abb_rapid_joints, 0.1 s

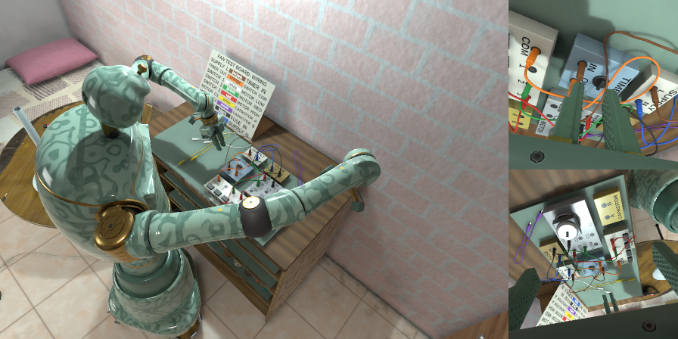R joints 113 17 -108 35 -90 124 39, 594 -182 1177, -18 35 -92, -89 -46 0, 110. L joints 50 76 -61 130 90 -72 27, 387 266 959, 27 -29 -92, 73 69 -1, 20. Torso joints 369. Base. Camera 207 -653 1948, 22 60 -77, 96 -26 7
T_ROB_R: MoveAbsJ [112.5,17.2,-108.5,35.1,-90.5,124.3,38.8], vmax, fine, tool0;
T_ROB_R: g_MoveTo 110.0;
T_ROB_L: MoveAbsJ [49.7,75.6,-61.1,130.3,89.5,-72.4,26.9], vmax, fine, tool0;
T_ROB_L: g_MoveTo 19.5;
Set_torso [369.2];
Set_base [0.0,0.0,0.0];

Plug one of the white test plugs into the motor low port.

T_ROB_R: MoveAbsJ [112.5,17.1,-108.5,34.9,-90.5,124.3,38.7], vmax, fine, tool0;
T_ROB_L: MoveAbsJ [56.2,72.1,-64.6,125.6,101.1,-95.6,42.1], vmax, fine, tool0;
Set_base [0.1,0.1,0.0];
